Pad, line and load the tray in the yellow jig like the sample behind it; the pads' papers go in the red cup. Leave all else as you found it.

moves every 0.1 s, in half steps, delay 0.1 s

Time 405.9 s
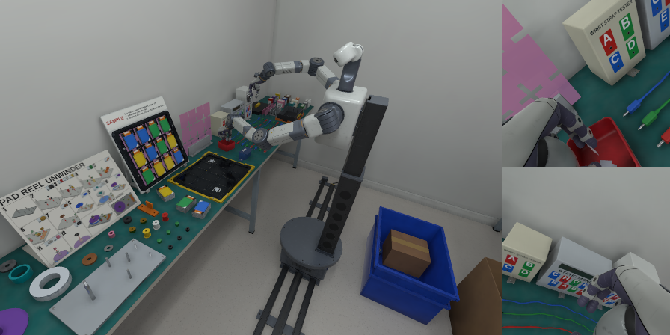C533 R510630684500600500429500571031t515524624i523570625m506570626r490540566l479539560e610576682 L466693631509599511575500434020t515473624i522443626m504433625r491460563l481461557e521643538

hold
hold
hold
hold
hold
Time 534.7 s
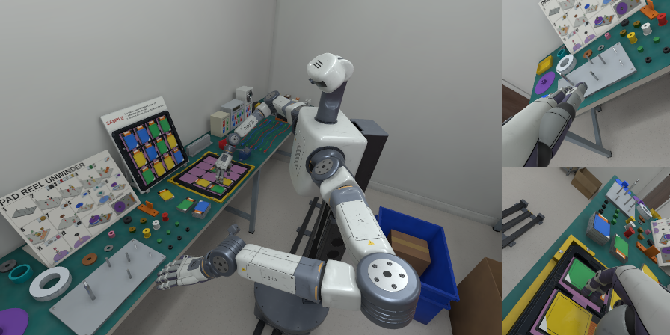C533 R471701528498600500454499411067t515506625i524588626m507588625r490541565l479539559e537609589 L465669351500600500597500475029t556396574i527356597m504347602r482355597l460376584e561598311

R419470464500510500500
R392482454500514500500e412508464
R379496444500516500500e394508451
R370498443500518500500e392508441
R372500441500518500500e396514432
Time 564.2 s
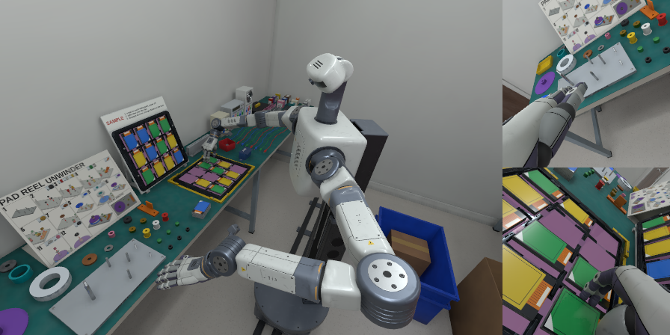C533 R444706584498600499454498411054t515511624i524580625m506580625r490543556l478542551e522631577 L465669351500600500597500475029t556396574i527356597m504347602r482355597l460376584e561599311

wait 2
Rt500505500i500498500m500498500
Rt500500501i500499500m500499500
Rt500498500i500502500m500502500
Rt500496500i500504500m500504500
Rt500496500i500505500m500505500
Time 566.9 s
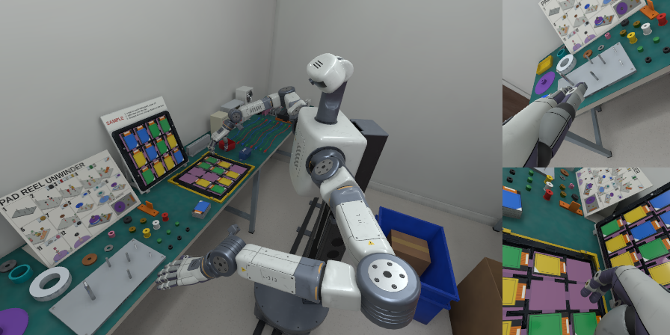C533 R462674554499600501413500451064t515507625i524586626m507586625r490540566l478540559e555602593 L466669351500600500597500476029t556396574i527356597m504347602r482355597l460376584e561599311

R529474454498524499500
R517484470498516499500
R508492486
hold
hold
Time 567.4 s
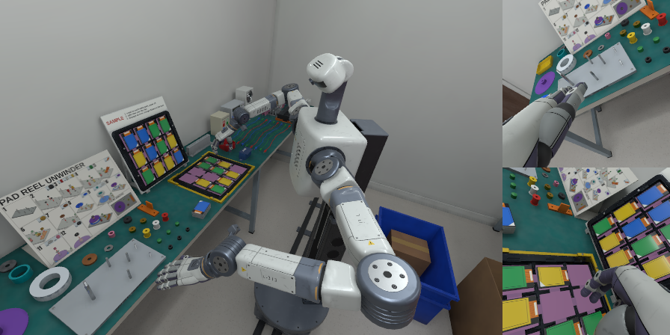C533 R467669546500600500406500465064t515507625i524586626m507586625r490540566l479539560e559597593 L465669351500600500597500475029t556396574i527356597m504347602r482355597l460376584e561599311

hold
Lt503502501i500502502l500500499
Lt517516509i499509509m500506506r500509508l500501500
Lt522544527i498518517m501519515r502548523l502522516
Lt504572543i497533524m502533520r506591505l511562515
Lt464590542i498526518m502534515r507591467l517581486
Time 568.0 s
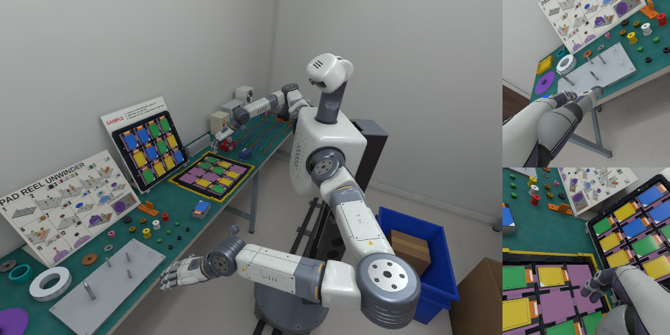C533 R467669546500600500406500465064t515507625i524586626m507586625r490540566l479539560e559598593 L465669351500600500597500475049t577433598i525373613m505365617r485403619l464400601e561599311

Lt439578525m501527509r505558450l515561460
Lt449549507i499509504m500516503r502518463l511525460
Lt478519499
Lt492508498i500502501r500500494l502500495
Lt496504499l501499498 B499499498
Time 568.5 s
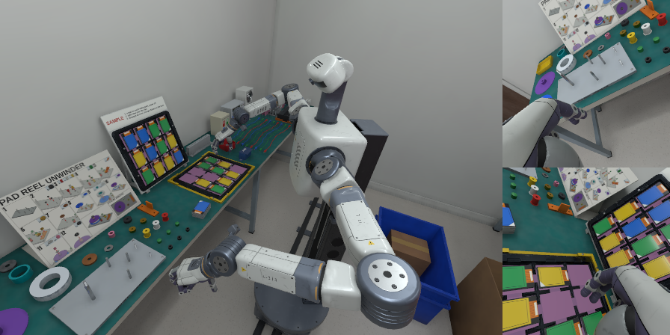C533 R467669546500600500407500465064t515507625i524586626m507586625r490540566l479539560e559598593 L465669351500600500597500475096t519509624i523394624m506393625r490460569l479462561e561599311

Ll500499499 B498498491
B498496480
B497493468
B495490458
B494488448
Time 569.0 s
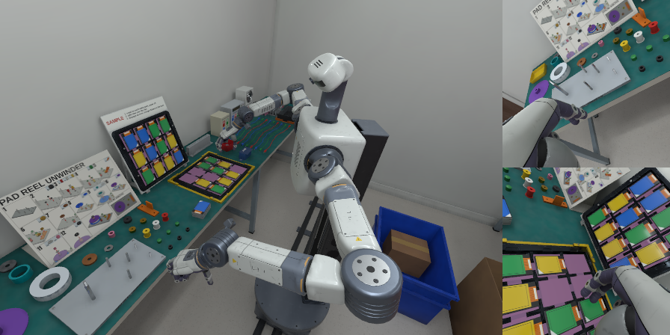C533 R474669554500600500404500471064t515507625i524586626m507586625r490540566l479539560e566598596 L460669360500600500595500469096t515512623i524394624m506394625r490460567l478461560e555599313

B494486440
B494483432
B494481426
B494480421
B495478417
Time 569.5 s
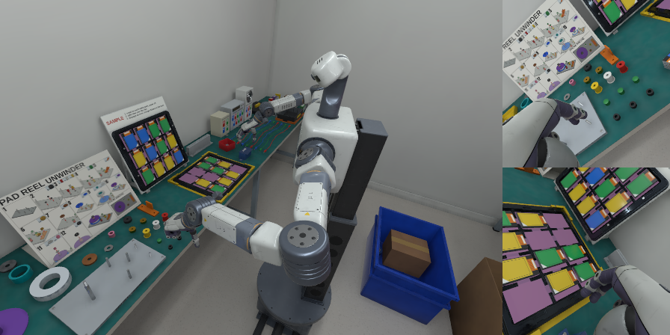C533 R504669584500600500400500493064t515507625i524586626m507586625r490540566l479539560e601597602 L446669398500600500586500448096t515512623i524394624m506394625r490460567l478461560e529599329

B496477415
B497477416
R500500500 B499478416
B501478418
B502480423
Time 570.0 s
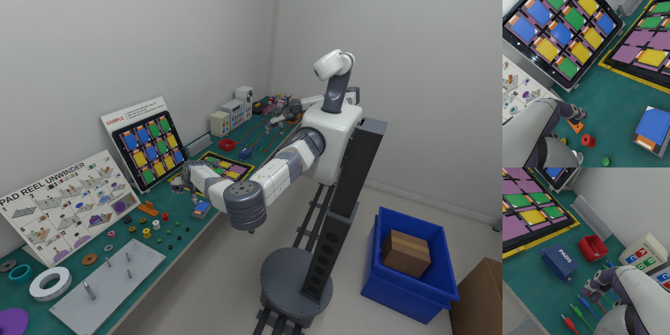C533 R549669613500600500403500523064t515507625i524586626m507586625r490540566l479539560e648597601 L439668452500600500567500425096t515512623i524394624m506394625r490460567l478461560e498599362

B502481428
B503484435
B504486442
B503489452
B503491462
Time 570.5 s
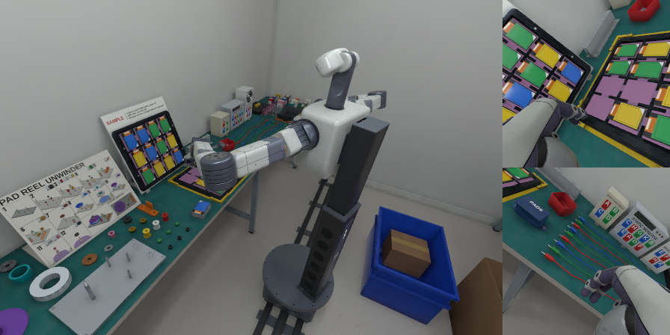C533 R588669626500600500411500545064t515507625i524586626m507586625r490540566l479539560e682597591 L442668496500600500547500412096t515512623i524394624m506394625r490460567l478461560e478599396

B503493472
B502496483
hold
hold
hold
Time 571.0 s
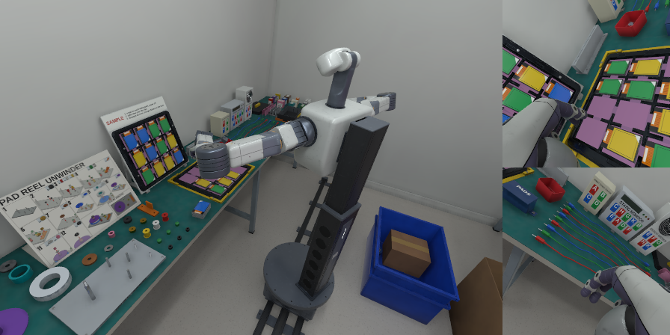C533 R599669629500600500414500552064t515507625i524586626m507586625r490540566l479539560e693597586 L445668509500600500541500409096t515512623i524394624m506394625r490460567l478461560e472599409

hold
hold
hold
hold
hold
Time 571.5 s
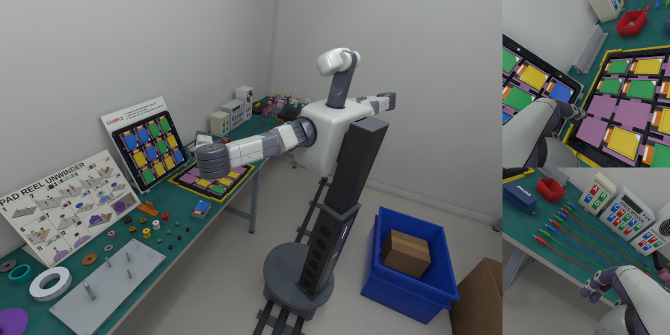C533 R599669628500600500414500551064t515507625i524586626m507586625r490540566l479539560e693598586 L445669509500600500541500409096t515512623i524394624m506394625r490460567l478461560e472599409

L500512483500490500500t500495501i500502501m500503500
L502524464500478500500t500483501i500512501m500513500
L507540440500464500500t500484501
L510550427500456500500i500512500m500513500
L510558413499448502500i500503500m500506501
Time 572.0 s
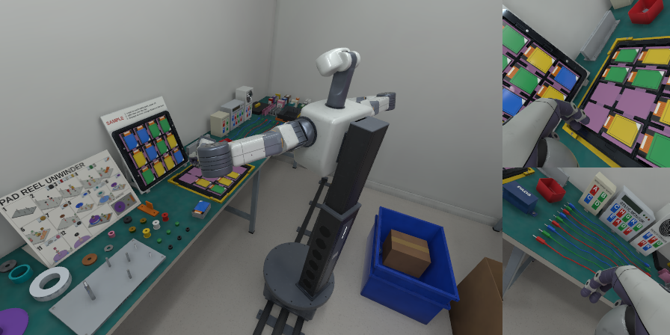C533 R599669628500600500414500551064t515507625i524586626m507586625r490540566l479539560e693598586 L446675499500600500558500419074t515496624i524407625m506407625r490460567l478461560e476594405

L508564406499442502500i500504500m500505500
L508564403499440502500m500502500
L507564408500440500500
L506558415500446500500i500501500
L505550426500454503500
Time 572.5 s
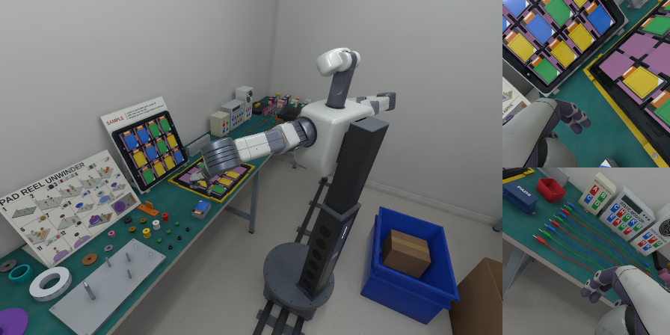C533 R599669628500600500414500551064t515507625i524586626m507586625r490540566l479539560e693598586 L447689479499600499587500450070t515496624i524411625m506411625r490460567l478461560e479590402

L504538445499466502500
L504528461499474502500
L503514480500486500500
L502506491500494500500
hold
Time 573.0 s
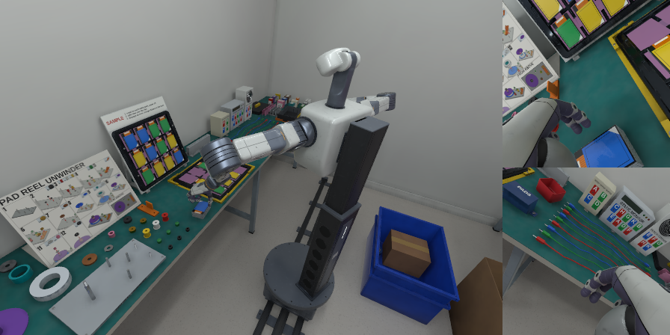C533 R599669628500600500414500551064t515507625i524586626m507586625r490540566l479539560e693598586 L448696469498600499596501471069t515496624i524411625m506411625r490460567l478461560e479591402

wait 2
L498508499
L498516499
L500524497
L500524500
L500526500
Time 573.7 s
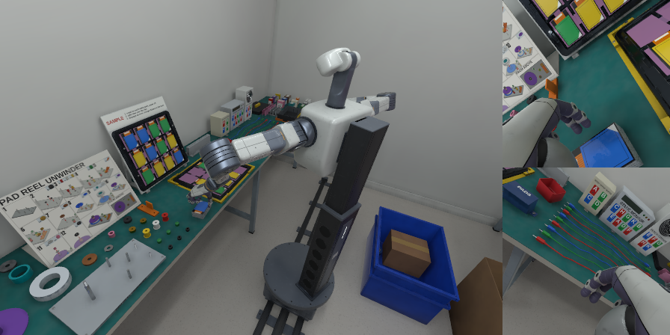C533 R599669628500600500414500551064t515507625i524586626m507586625r490540566l479539560e693598586 L448698468499600499596501471069t515496624i524411625m506411625r490460567l478461560e478592402

L500524500
L501518498
hold
hold
hold
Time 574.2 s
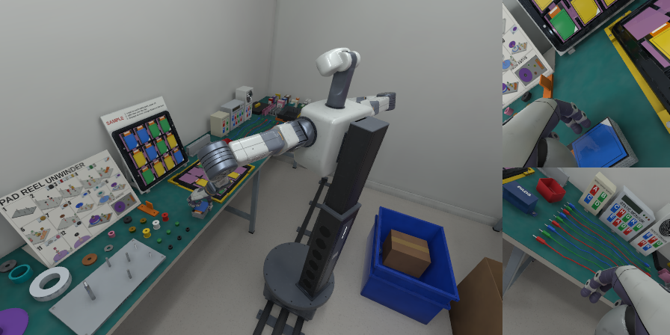C533 R599669628500600500414500551064t515507625i524586626m507586625r490540566l479539560e693598586 L448703468499600499596501471069t515496624i524411625m506411625r490460567l478461560e476595404

Lt500494500i500505500m500505500
hold
Lt500494500m500505500
Lt500495500i500505500m500505500
Lt500495500i500505500m500505500
Li500505500m500505500
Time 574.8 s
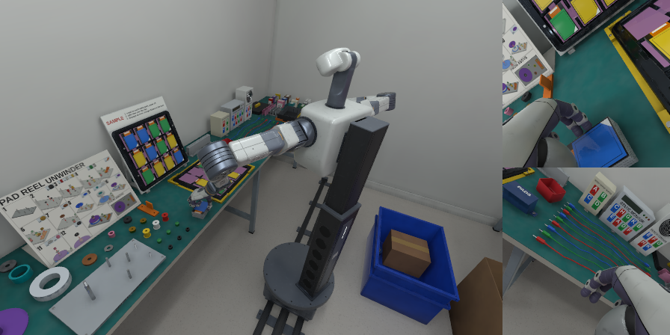C533 R599669628500600500414500551064t515507625i524586626m507586625r490540566l479539560e693598586 L448703468499600499596501471057t515489624i524416625m506417625r490460567l478461560e476595404

Lt500498500i500501500m500501500
Lt500494500i500501500m500501500r500500498l501500498
L499498502t500493500r500500497
L500484510500506500500i500502500m500503500l501500497
L499470524500516500500i500503500r500500497
L501468548500534500500m500504499r500500497l500500498
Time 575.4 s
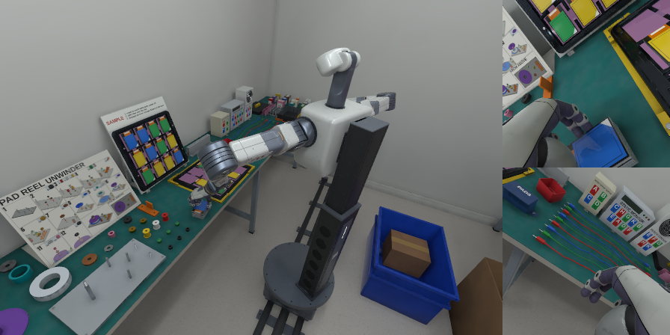C533 R599669628500600500414500551064t515507625i524586626m507586625r490540566l479539560e693598586 L448701469499600499595501469055t515488624i524418626m506418626r490460564l479461557e477595404

L502476571500550500500r500500497l500500498
L503488590500562500500
L501496596500566500500r500499498l500499498
L501500598500568500500
L501500598500568500500
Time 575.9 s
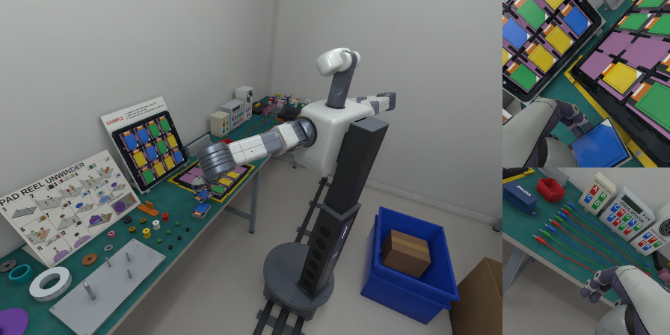C533 R599669628500600500414500551064t515507625i524586626m507586625r490540566l479539560e693598586 L449697490498600499569500428054t515488625i524418626m506418625r490460560l478460554e474598407

L502500594500566500500
L500500590502564501500r500499499
L500498587502564501500
L500498590502564501500
L502498591500564500500e467540568
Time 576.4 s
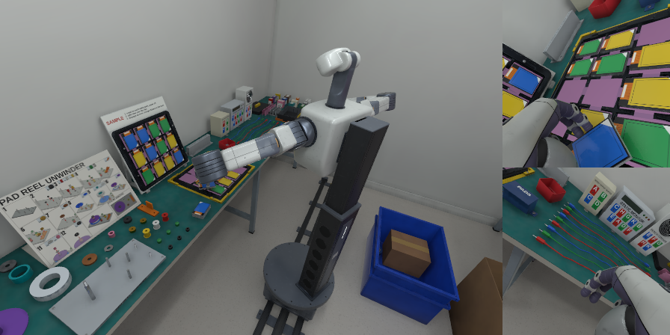C533 R599669628500600500414500551064t515507625i524586626m507586625r490540566l479539560e693598586 L449697509498600500528501404054t515488625i524418626m506418625r490459559l478459554e469608414

L502500594500566500500e467542578
L502500594500566500500
L504502591500564500500
L504504578502556501500
L503510562502546501500
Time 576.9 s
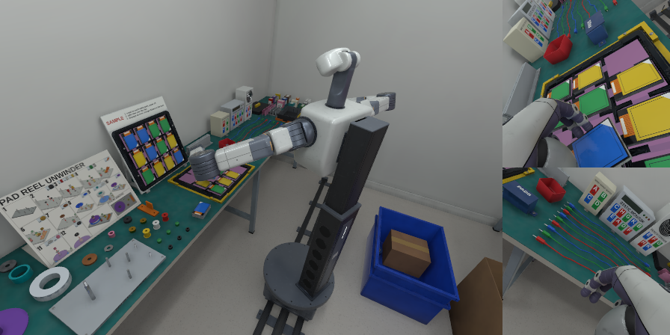C533 R599669628500600500414500551064t515507625i524586626m507586625r490540566l479539560e693598586 L449698531499600501476500403054t515488625i524418626m506418625r490459559l478460554e462619433

L501522546502534501500
L502530534500524500500
L502530521500516500500
hold
hold
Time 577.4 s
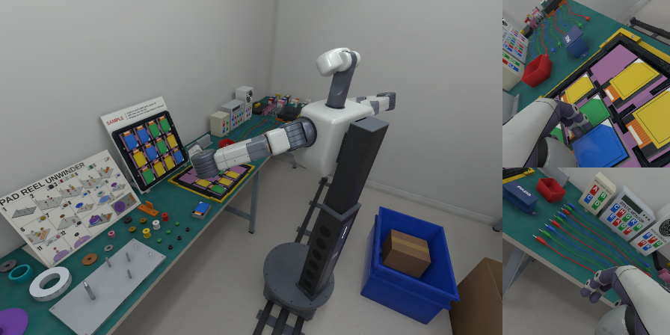C533 R599669628500600500414500551064t515507625i524586626m507586625r490540566l479539560e693598586 L450703541499600502454501411054t515488625i524418626m506418625r490459559l478460554e460627448

Lt501494500
hold
hold
hold
L497508498
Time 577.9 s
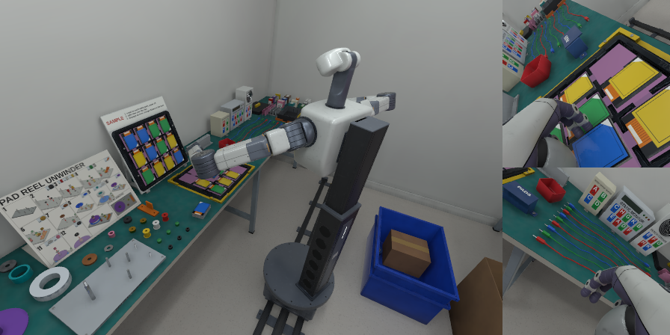C533 R599669628500600500414500551064t515507625i524586626m507586625r490540566l479539560e693598586 L449703541499600502454501411054t516488625i524418626m506419625r490459559l478460554e460627448

L496514495
L498520493
L500516497
L500512500
hold
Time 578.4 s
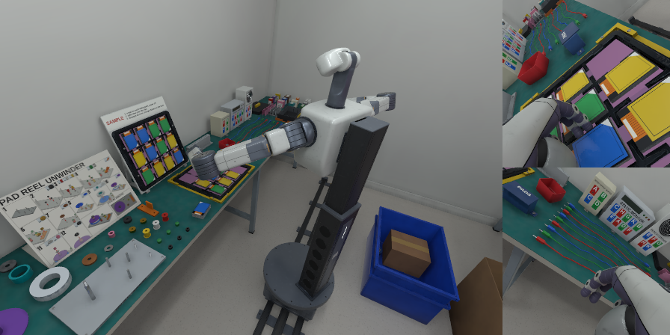C533 R599669628500600500414500551064t515507625i524586626m507586625r490540566l479539560e693598586 L449706540499600502454501411054t516488625i524418626m506419625r490459559l478460554e461629448

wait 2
Lt500497500i500501500m500501500
Lt501500500i500501500m500501500
Lt500502500i500498500m500498500
Lt500504500i500495500m500496500
Lt499505500i500494500m500494500r500500502l500500501
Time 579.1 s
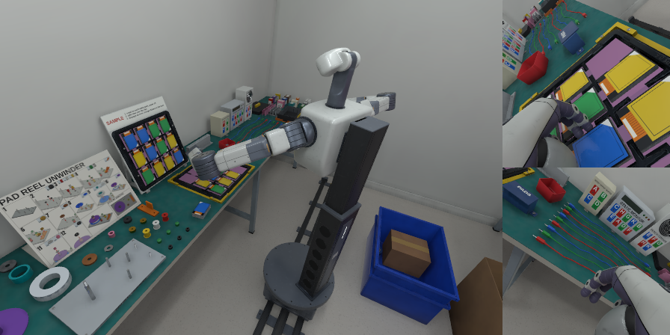C533 R599669628500600500414500551064t515507625i524586626m507586625r490540566l479539560e693598586 L449707540499600502454501411056t516489625i524418626m506418625r490459559l478460554e461629448

Ll501501503
Ll501502503
Lr500500502l501502503
L500496500r500500502l500501502
L500492500l500500502
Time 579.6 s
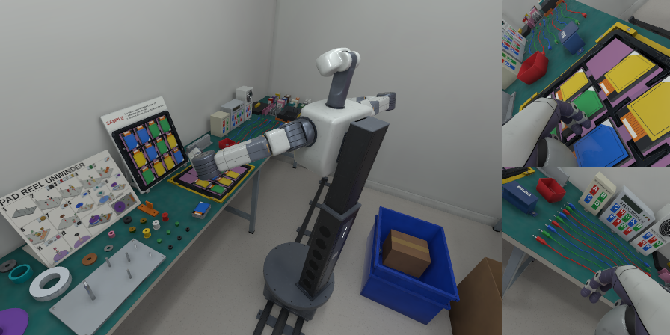C533 R599669628500600500414500551064t515507625i524586626m507586625r490540566l479539560e693598586 L449707540499600502454501411067t515494625i524412626m506412625r490459561l479461557e461629448

L500484500r500500502
L500478500r500500502
L500472500l500500501
L500468500r500500502
L500470487500490500500r500501501
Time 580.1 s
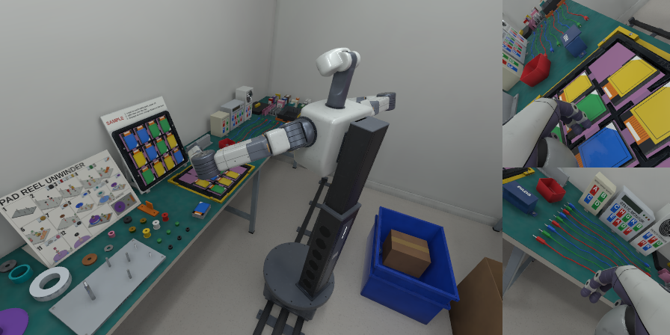C533 R599669628500600500414500551064t515507625i524586626m507586625r490540566l479539560e693598586 L449703540499600502454501411067t515494625i524412626m506412625r490459565l479461559e460627447

L500476463500474500500r500501501
L498486433500456500500e506454422
L499492414500442500500
L500496407500436500500
L501500406500434500500
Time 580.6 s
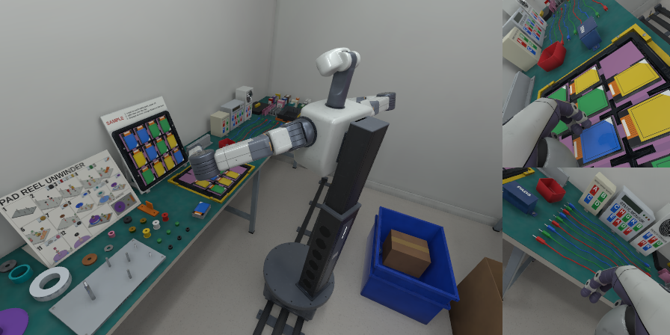C533 R599669628500600500414500551064t515507625i524586626m507586625r490540566l479539560e693597586 L448698527498600501483501402067t515494625i524412626m506412625r490460566l478461559e463616429

L500500410501436498500
L500500413501436498500
L501500416500438497500
L499500414498438499500
L498500413500438500500
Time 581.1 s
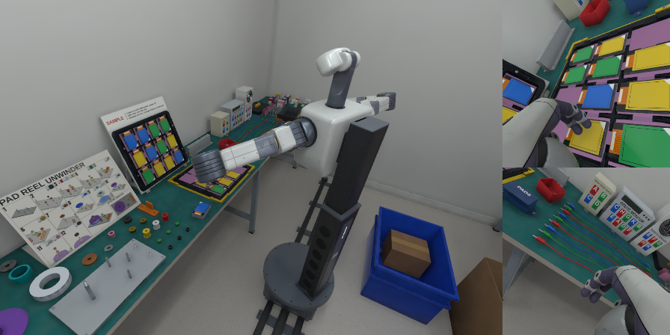C533 R599669628500600500414500551064t515507625i524586626m507586625r490540566l479539560e693597586 L449698508498600500529501404067t515494625i524412626m506412625r490460566l478461559e468608415

L499500412500436500500
L498500409500434500500
L498500406500430500500
L496500405500432500500
L497500410500436500500
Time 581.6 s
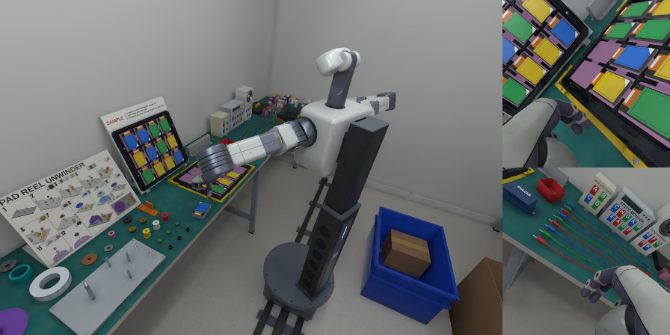C533 R599669628500600500414500551064t515507625i524586626m507586625r490540566l479539560e693597586 L448698484498600499577501436067t515494625i524412626m506412625r490460566l478461559e476596405

L499500422500444500500
L500500440500456500500
L499500454500466500500
L498500476500482500500
L500500490498492499500
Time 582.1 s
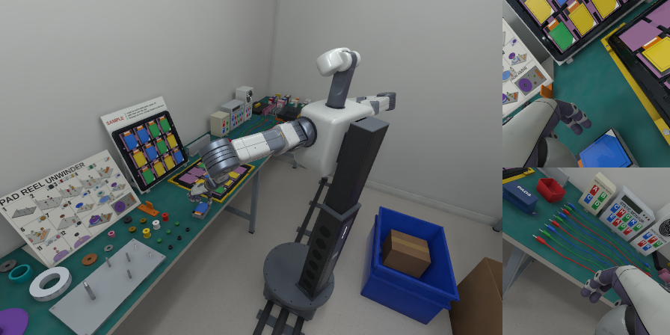C533 R599669628500600500414500551064t515507625i524586626m507586625r490540566l479539560e693597586 L448697470498600499595501468067t515494625i524412626m506412625r490460566l478461559e478592402

L501502498
hold
hold
L500508500t500501500i500499500m500499500
L500516500
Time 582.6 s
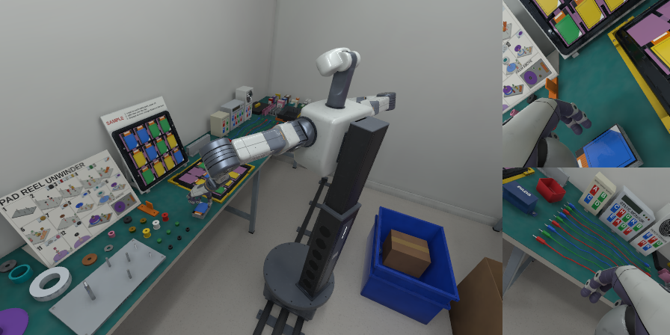C533 R599669628500600500414500551064t515507625i524586626m507586625r490540566l479539560e693597586 L448698468499600498596500472067t515494625i524412626m506412625r490460566l478461559e478592402

L500524500
L499526502
L500526503
L502524501
L500516500
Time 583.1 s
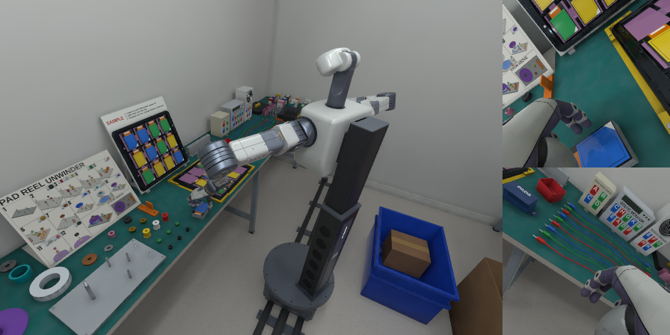C533 R599669628500600500414500551064t515507625i524586626m507586625r490540566l479539560e693597586 L448703468499600498596500472068t515495625i524411626m506412625r490460566l478461559e476595404

hold
hold
hold
Lt500497500i500504500m500505500
hold
Lm500505500
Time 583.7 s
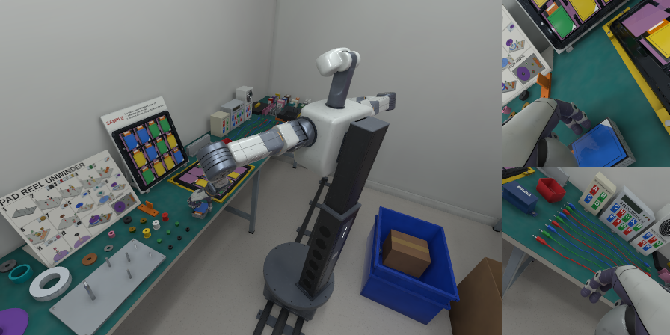C533 R599669628500600500414500551064t515507625i524586626m507586625r490540566l479539560e693597586 L448705468499600498596500471065t515494625i524413626m506414625r490460566l478461559e475596405

Lt500497500i500504500m500505500
Li500504500m500505500
Lt500497500i500504500m500505500
Lt500497500i500505500m500505500
Lt500502500i500505500m501500500
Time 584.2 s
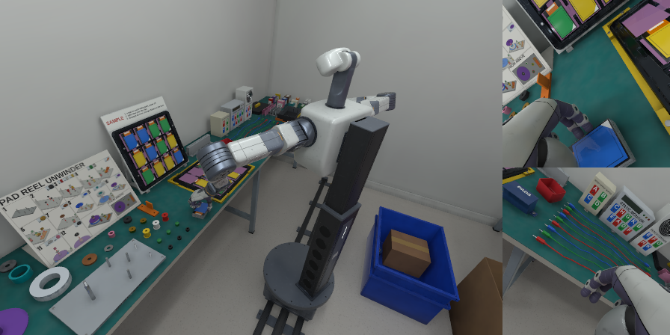C533 R599669628500600500414500551064t515507625i524586626m507586625r490540566l479539560e693597586 L448705468499600498596500471056t515491625i524419626m506420626r490460566l478461559e475596405

Li500505500m500499500
Lt500497500i500501500m500502500
Lt500492499i499501499m500504499r500500498l501499498
Lr500500497
L504490505500504500500i500502499l501500497
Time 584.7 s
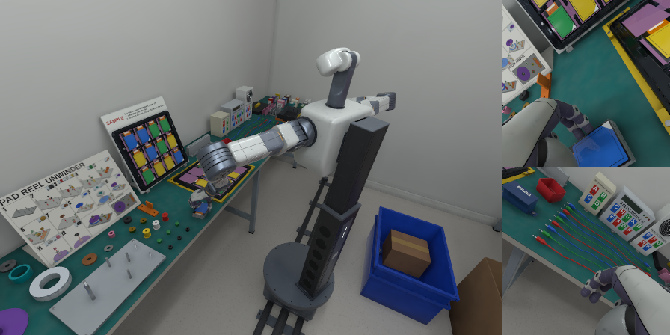C533 R599669628500600500414500551064t515507625i524586626m507586625r490540566l479539560e693597586 L448705468499600498596500471055t515491624i524421625m506421625r490460565l479461558e475596405

L508474516500510500500t500494500i500503500r500500497l500500497
L519464544502522501500r500500497
L532470577500540500500m500504499l500499498
L545482606500556500500
L552492621500564500500r499499498l500499499
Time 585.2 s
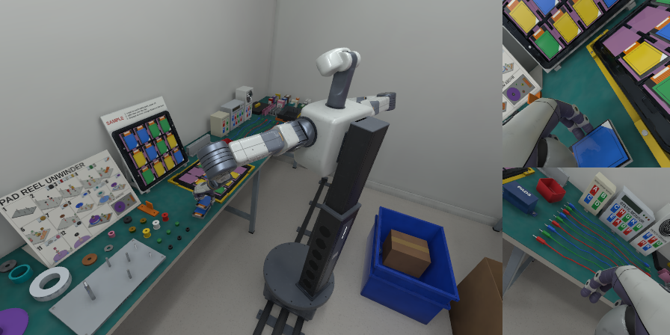C533 R599669628500600500414500551064t515507625i524586626m507586625r490540566l479539560e693597586 L454699481499600498586500450054t515491624i524421625m507422625r490460561l479460555e475597406

L554498625500566500500
L554500628500568500500
L554500628500568500500
L555500626502568501500e465558566
L555500626502568501500e463552582
